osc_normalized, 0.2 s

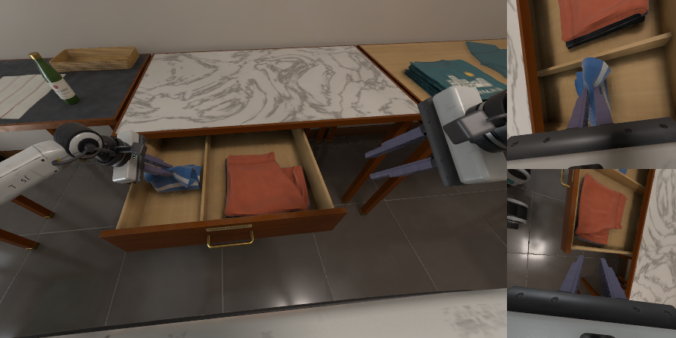R 377 -283 325, 41 18 -90, 91 1 42, 34. L 555 238 136, 36 -30 -88, -93 -1 -38, 12. Base. Head -5 52. Camera 145 -7 636, 61 -5 -79, -9 -100 0

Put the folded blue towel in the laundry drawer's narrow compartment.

[0.000, 0.000, 0.000, 0.000, 0.000, 0.000, 0.47, -0.095, 0.009, -0.097, 0.000, 0.000, 0.000, 0.89, 0.000, 0.000, 0.000, 0.000, 0.000]
